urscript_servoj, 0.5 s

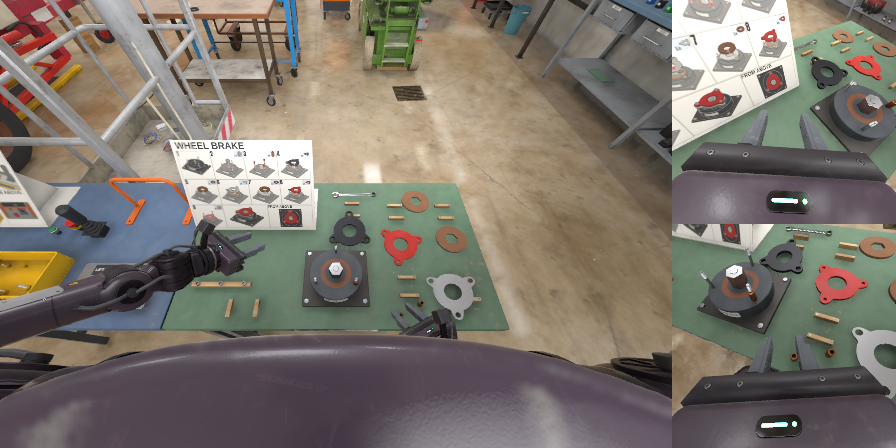R joints 17 76 -112 136 54 -24 -150, 253 -168 92, 67 32 -67, 43 -90 0, 32. L joints -4 87 -44 123 3 -5 -120, 430 228 137, 64 -50 -59, -62 -79 0, 46. Torso joints 891. Base. Head 0 57. Camera 122 0 708, 54 0 -84, 0 -100 0
servoj([0.2958, 1.3192, -1.9504, 2.3673, 0.9501, -0.4128, -2.6203]) # right
rq_move(181) # right
servoj([-0.0755, 1.5110, -0.7616, 2.1465, 0.0611, -0.0877, -2.0933]) # left
rq_move(148) # left
set_torso([0.891])
set_base([0.000, 0.000, 0.0000])
set_head([-0.0010, 0.9987])

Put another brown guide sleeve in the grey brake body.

servoj([0.2578, 1.3367, -1.9678, 2.3024, 0.9810, -0.3383, -2.5708]) # right
